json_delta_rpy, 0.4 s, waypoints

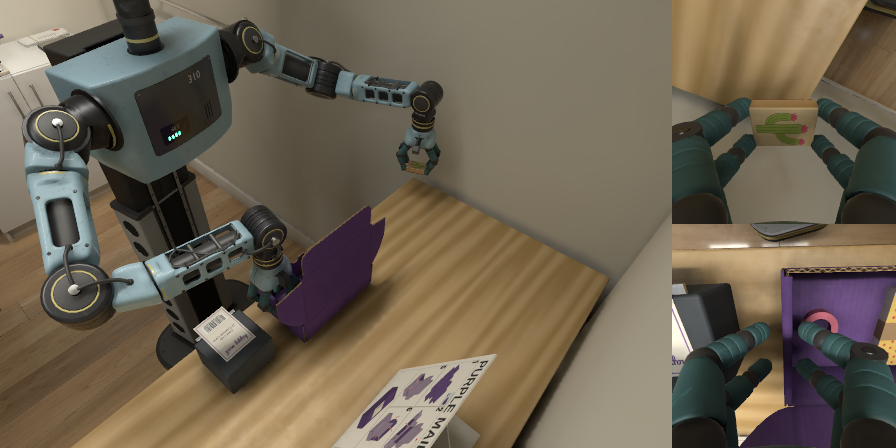R 395 -114 89, -1 0 -100, 22 98 0, 22, tips 18 -19 131, 19 19 131, -19 19 131, -19 -19 131. L 477 469 111, -1 5 -100, -98 -21 0, 49, tips 19 32 130, 19 -33 131, -19 -33 131, -19 33 131. Base. Camera 794 -514 865, -37 61 -70, 86 52 0

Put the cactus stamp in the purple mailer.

{"right": {"position": {"x": 0.0, "y": 0.0, "z": -32.0}, "rotation": {"roll": 0.3, "pitch": -0.4, "yaw": 0.7}, "grip": 0.09, "thumb": {"thumb_x": 0.0, "thumb_y": 6.0, "thumb_z": 0.0}, "index": {"index_x": 0.0, "index_y": -5.0, "index_z": 0.0}, "middle": {"middle_x": 0.0, "middle_y": -5.0, "middle_z": 0.0}, "ring": {"ring_x": 0.0, "ring_y": 6.0, "ring_z": 0.0}}, "left": {"position": {"x": -0.3, "y": -0.4, "z": 0.3}, "rotation": {"roll": 0.4, "pitch": 0.1, "yaw": -0.1}, "grip": 0.31, "thumb": {"thumb_x": 0.0, "thumb_y": -13.7, "thumb_z": -2.9}, "index": {"index_x": 0.0, "index_y": 22.6, "index_z": -5.6}, "middle": {"middle_x": 0.0, "middle_y": 22.7, "middle_z": -5.6}, "ring": {"ring_x": 0.0, "ring_y": -22.8, "ring_z": -5.6}}, "base": {"forward": 0.1, "left": -0.3, "turn_left": 0.1}}
